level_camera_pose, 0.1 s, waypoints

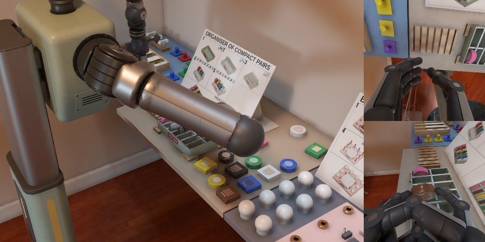R -28 931 1425, -37 55 75, 88 -6 48, 48, tips 0 -35 139, 23 -42 46, 0 31 148, -23 -43 43. L -184 853 1660, 0 100 0, 54 0 -84, 10, tips 0 15 145, 23 -13 147, 0 -13 147, -23 -13 146. Base. Camera 1020, -2 55 84, 100 3 0
R493733606463555575588494548048t500500500i500500500m500500500r500500500 L454713665500600500554500416010t500500500i500500500m500500500r500500500 B500500500

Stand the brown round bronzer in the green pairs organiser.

R491733609463555575588494548033t500506499i500503496m500486497r500503496 L454713665500600500554500416009t500499500i500501499m500501499
